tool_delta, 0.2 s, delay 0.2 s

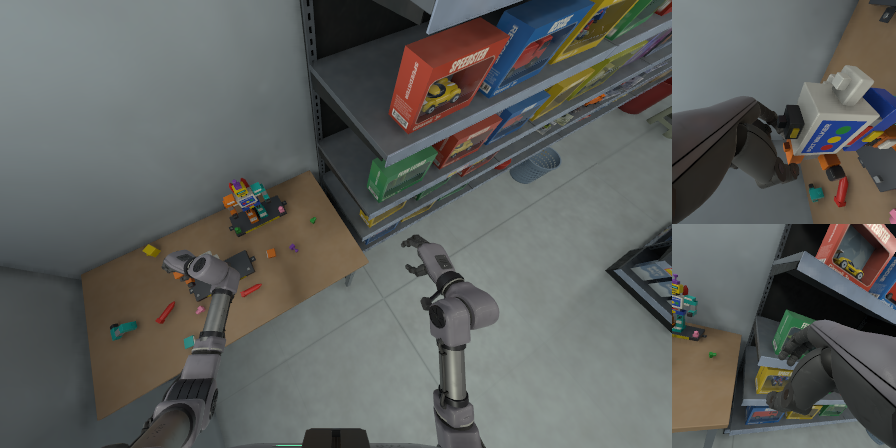R 215 649 184, -29 90 31, -7 -34 94, 50, tips 15 15 124, 23 79 125, 5 79 125, -11 40 66, -27 37 60. L -543 778 163, -62 70 -36, 61 14 -78, 22, tips 14 -21 124, 23 -72 126, 5 -43 70, -12 -41 61, -27 -38 57. Base. Head 0 66. Camera 980, 0 91 41, 100 0 0

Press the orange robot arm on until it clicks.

R500500500500500500501t500500500i500500500r500500500l500500500 L484520473500500500503t500502500i500499500m500500503r500501505l500501503 B500500500
